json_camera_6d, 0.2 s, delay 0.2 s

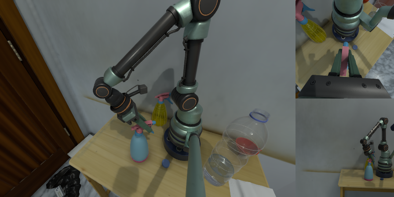R 2 112 440, 53 61 59, 24 56 -79, 17. Camera 524, 0 -82 -57
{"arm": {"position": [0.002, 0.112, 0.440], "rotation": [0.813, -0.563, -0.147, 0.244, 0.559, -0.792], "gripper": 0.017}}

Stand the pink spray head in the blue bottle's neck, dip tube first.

{"arm": {"position": [-0.003, 0.113, 0.440], "rotation": [0.802, -0.576, -0.159, 0.245, 0.559, -0.792], "gripper": 0.000}}
